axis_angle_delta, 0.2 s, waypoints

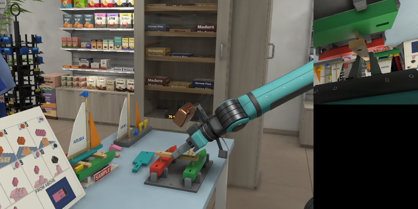R 574 58 854, 76 -11 -64, 15 99 0, 19. Base. Camera 432 1148 1258, 19 -96 -21, -98 -19 1

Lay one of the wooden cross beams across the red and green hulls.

position: 0.0 -0.1 -0.1; gripper: 0.1
